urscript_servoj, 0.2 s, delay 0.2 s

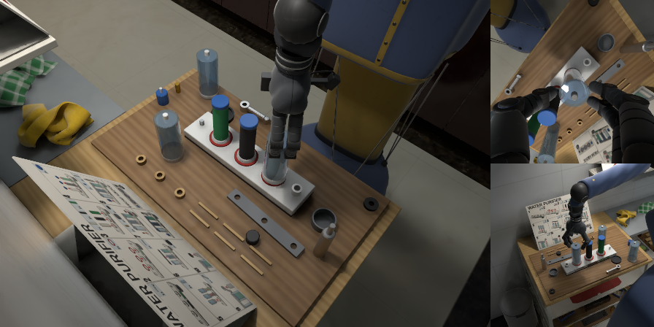R joints 118 21 -103 116 -75 22 150, 631 18 190, 1 2 -100, 82 57 1, 55, tips 0 -39 176, 15 39 178, -15 39 178. Torso joints 574. Camera 1069 230 760, -48 -32 -82, -60 80 4
servoj([2.0638, 0.3706, -1.8047, 2.0277, -1.3092, 0.3775, 2.6179])
rq_move(162)
set_thumb([0.000, -0.039, 0.176])
set_index([0.015, 0.039, 0.178])
set_middle([-0.015, 0.039, 0.178])
set_torso([0.574])

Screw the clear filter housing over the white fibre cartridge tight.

servoj([2.1023, 0.3667, -1.8500, 2.0233, -1.2649, 0.4074, 1.8502])
rq_move(161)
set_middle([-0.015, 0.038, 0.178])
